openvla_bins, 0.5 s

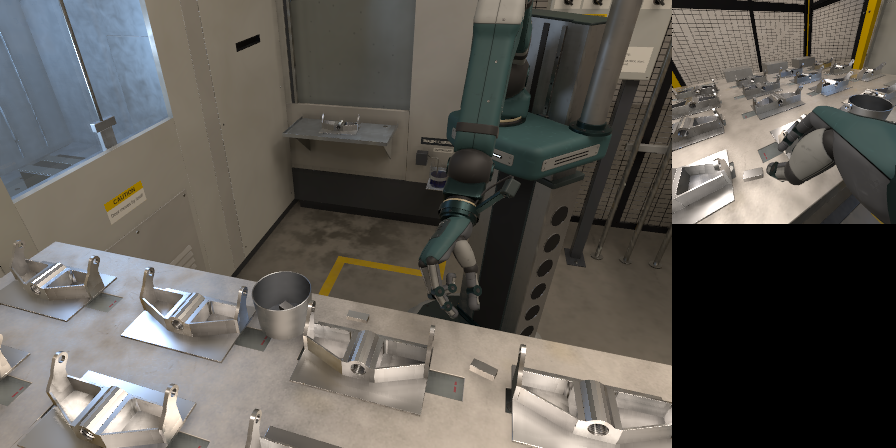R 191 123 662, 30 94 -17, -92 24 -31, 12, tips 15 28 125, 15 65 126, 6 44 74. Camera 1453, -4 -84 -54

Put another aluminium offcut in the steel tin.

138 155 123 126 123 125 57 128 123 128 128 134 128 128 128 128
